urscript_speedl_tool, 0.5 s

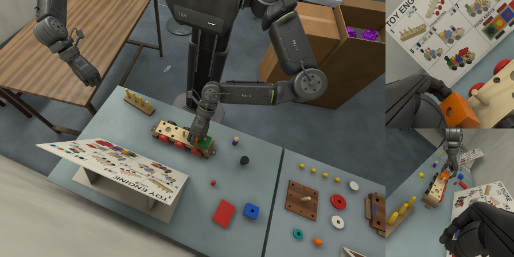R -325 594 486, 0 100 0, 80 0 -61, 0, tips 9 40 101, 18 39 104, 6 37 57, -8 34 51, -18 33 46. L 49 704 331, 0 100 1, 39 -1 92, 39, tips 11 -12 104, 21 -64 105, 6 -64 105, -9 -36 47, -18 -35 42. Base. Camera 801, 5 89 46, 100 -6 0

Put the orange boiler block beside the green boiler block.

speedl(in_tool([0.000, 0.000, 0.000, 0.00, 0.00, 0.00]), a=5) # right
rq_move(255) # right
set_thumb([0.000, 0.000, 0.000]) # right
set_index([0.000, 0.000, 0.000]) # right
set_middle([0.000, 0.000, 0.000]) # right
set_ring([0.000, 0.000, 0.000]) # right
set_little([0.000, 0.000, 0.000]) # right
speedl(in_tool([0.000, -0.001, 0.019, 0.00, 0.00, 0.00]), a=5) # left
rq_move(178) # left
set_thumb([0.000, 0.018, 0.004]) # left
set_index([0.000, -0.009, 0.001]) # left
set_middle([0.001, -0.011, 0.004]) # left
set_ring([0.000, 0.000, 0.000]) # left
set_little([0.000, 0.000, 0.000]) # left
set_base([0.000, 0.000, 0.000])
